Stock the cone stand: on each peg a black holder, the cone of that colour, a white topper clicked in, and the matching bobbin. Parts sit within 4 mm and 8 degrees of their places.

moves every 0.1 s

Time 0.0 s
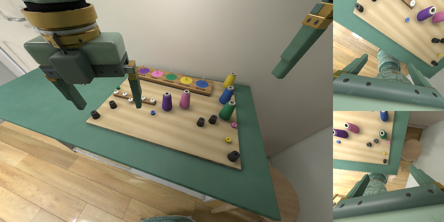C549 R561527297500600500600500503110e619500262 L467546294500600500600500504110e398495278 E498549

R500500499
R501501499500501500500
R504506501500505500500 L500499499
R509515502499512501500e508518503
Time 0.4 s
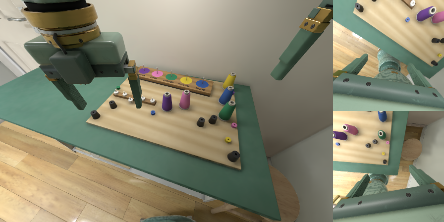C549 R563529297500600500600500498110e620501262 L467546294500600500600500504110e398495278 E498549

R514524502499520501500e513530504
R519530501500526500500e517536499
R522531499500530500500e516535494
R522530497500530499500e515532490
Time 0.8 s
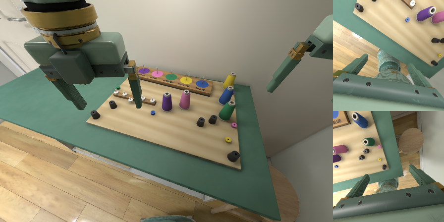C549 R571542297498600499591501459110e626516261 L467546294500600500600500504110e398496278 E498549

R520525496500526499500e511526490
R515517497500519499500e508517490
R508509497500511499500e505509494
hold
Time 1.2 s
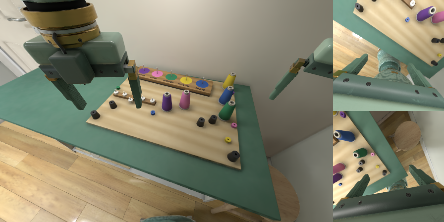C549 R576549296500600500578500438110e630524257 L467546294500600500600500504110e398495278 E498549

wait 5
R500499499
hold
hold
hold
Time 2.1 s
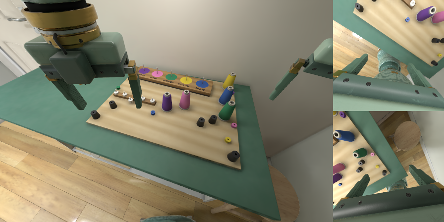C549 R576549296500600500578500438110e630524257 L467546294500600500600500504110e398495278 E498549

L495500500500497500500
L483502500500488500500e485508494
L469504499500479500500e473516489
L462506498500474500500e468518484
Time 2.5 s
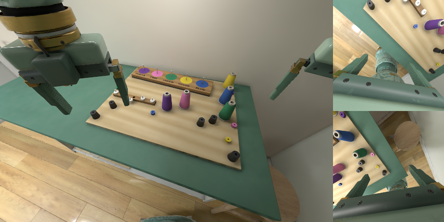C549 R576549296500600500578500438110e630524257 L458547294500600500597500526110e392499275 E498549

L468506497500477500500e474515485
R500499499 L483503497500487500500e487509492
L495501498
hold
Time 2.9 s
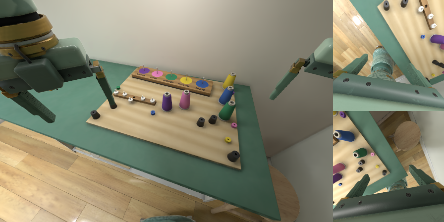C549 R576549296500600500578500438110e630524257 L452549293500600500591500542110e384503271 E498549

hold
hold
L500499500
R500500500
L500500500
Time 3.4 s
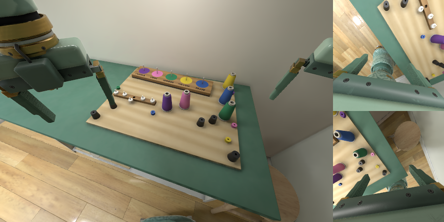C549 R576549296500600500578500438110e630524257 L452549294500600500591500542110e384503271 E498549

R500501499e500497498 Le500498500
Re501495496 Le500496500
R500500499e501494496 L500501499
Re501491495 Le500495499
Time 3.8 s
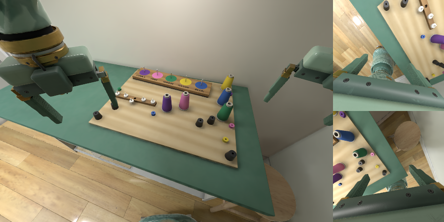C549 R576553299500600500578500438110e630526259 L452553296500600500591500541110e384506273 E498549

Re501489494 Le500493498
Re501489494 Le500492499
Re501487493 Le500492499
Re501485492 L500500500e500491498
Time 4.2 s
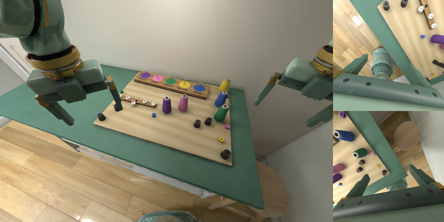C549 R576561303500600500578500438110e630529260 L452562300500600500591500541110e384511276 E498549

Re501485493 Le500492498
R500500499e501488494 Le500493499
Re500487494 Le500493498
Re500484494 Le501491498
